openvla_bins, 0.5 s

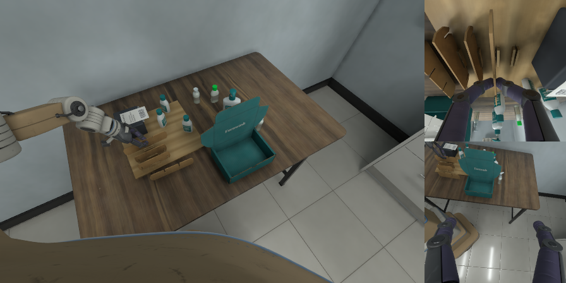R 434 83 323, -32 -11 94, 85 -48 24, 126, tips 0 -74 146, 0 74 147. L -278 -3 803, 40 28 87, -51 -73 46, 0, tips 0 7 145, 0 -7 146. Base. Head 12 57. Camera 760, 0 -54 -84

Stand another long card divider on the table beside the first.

128 128 128 128 128 128 255 128 128 128 128 128 128 170 156 79 128 130 129 0 128 128 128 128 128 128 128 128 128 128 128
